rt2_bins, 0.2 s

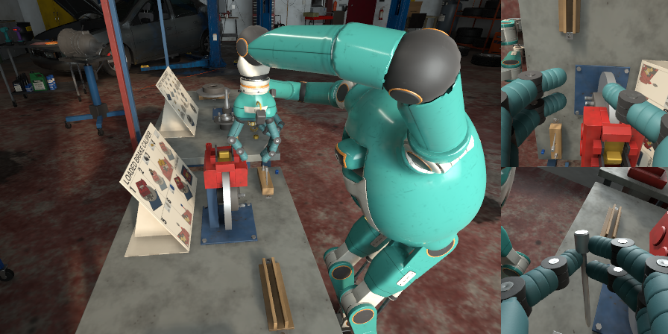R 359 -158 277, -16 89 -42, 91 30 29, 2, tips 0 -10 145, 12 11 146, -12 8 146. L 460 169 363, 1 0 -100, 100 1 1, 30, tips 0 24 145, 12 -23 147, -12 -23 147. Base. Camera 525 795 686, -8 -87 -49, -100 9 -1

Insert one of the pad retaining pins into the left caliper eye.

0 127 145 134 101 111 164 255 128 128 128 128 128 128 128 128 128 128 128 128 128 128 128 195 128 128 128 128 128 128 128 128 128 128 128 128
